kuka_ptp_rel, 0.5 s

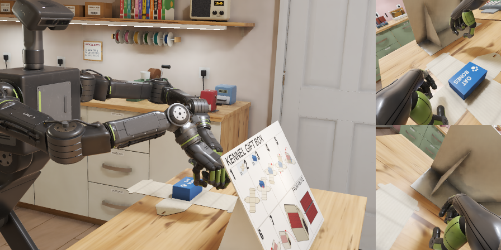R joints 79 12 -73 70 -135 76 -124, 644 -25 75, 1 2 -100, 100 -1 1, 13, tips 17 27 106, 17 65 107, 6 44 74, -10 40 66, -21 39 59. L joints 79 57 -84 99 -93 48 -153, 528 189 54, -14 -33 -94, -94 34 2, 23, tips 16 -21 107, 16 -74 108, 6 -44 73, -10 -40 65, -21 -40 59. Torso joints 384. Base. Camera 1065 -1198 529, -38 90 -22, 92 40 3

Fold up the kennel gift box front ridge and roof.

R: PTP_REL {A1 0.18, A2 -13.35, A3 -2.21, A4 -23.76, A5 -0.82, A6 -9.88, A7 -5.60}
R: GRIP(15.7)
R: SET_middle({middle_x 0.0, middle_y 0.0, middle_z 1.1})
R: SET_ring({ring_x 0.0, ring_y -0.1, ring_z 1.1})
L: PTP_REL {A1 -3.37, A2 0.20, A3 -0.21, A4 -1.60, A5 0.92, A6 -3.45, A7 -3.64}
L: GRIP(28.7)
L: SET_thumb({thumb_x -0.9, thumb_y 9.3, thumb_z 0.8})
L: SET_index({index_x -0.5, index_y -8.4, index_z 1.1})
L: SET_middle({middle_x 0.0, middle_y 0.0, middle_z 3.1})
L: SET_ring({ring_x 0.0, ring_y -0.4, ring_z 2.1})
L: SET_little({little_x -0.1, little_y 0.8, little_z 2.2})
